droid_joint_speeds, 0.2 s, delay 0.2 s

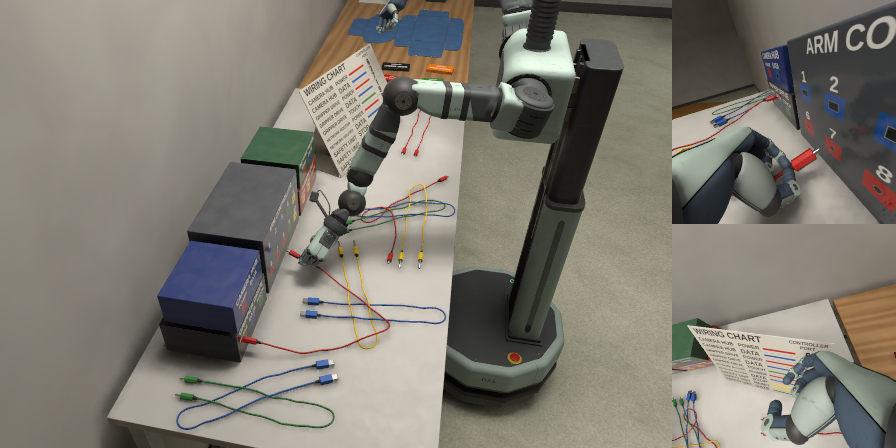R joints 165 29 -20 97 -21 -52 45, 480 -310 1158, -11 84 -53, 65 -35 -68, 14, tips 14 20 90, 14 58 91, 5 37 62, -8 34 56. L joints 103 8 -14 85 23 19 96, 577 459 843, 59 1 -80, 0 -100 -1, 0, tips 14 -30 91, 16 -43 92, 6 -38 53, -8 -35 47. Torso joints 762. Base. Camera 254 1475 1867, 17 -74 -65, -98 -21 -1

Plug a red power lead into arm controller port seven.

[0.00, 0.00, 0.00, 0.00, 0.00, 0.00, 0.00, 0.82, 0.000, 0.000, 0.000, 0.000, 0.000, 0.000, 0.000, 0.000, 0.000, 0.000, 0.000, 0.000, -0.07, -0.02, 0.02, -0.22, 0.04, -0.35, -0.08, 1.00, 0.000, 0.000, 0.000, 0.000, 0.000, 0.000, 0.000, 0.000, 0.000, 0.000, 0.000, 0.000, 0.000, 0.000, 0.000, 0.00]
